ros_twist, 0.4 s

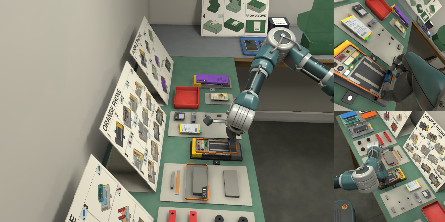R 460 -92 35, -6 -2 -100, 26 -97 1, 20, tips 17 22 107, 17 70 108, 6 44 63, -10 41 56, -21 41 52. Base. Camera 379 825 833, 27 -76 -59, -94 -33 -2

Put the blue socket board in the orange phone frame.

twist: {linear: {x: -0.031, y: 0.033, z: -0.012}, angular: {x: 0.00, y: 0.00, z: 0.00}}
gripper: {position: 0.005}
thumb: {thumb_x: 0.000, thumb_y: 0.000, thumb_z: 0.000}
index: {index_x: 0.000, index_y: 0.000, index_z: 0.000}
middle: {middle_x: 0.000, middle_y: 0.003, middle_z: -0.002}
ring: {ring_x: -0.001, ring_y: 0.003, ring_z: -0.002}
little: {little_x: -0.001, little_y: 0.003, little_z: -0.002}
cmd_vel: {linear: {x: 0.000, y: 0.000}, angular: {z: 0.000}}
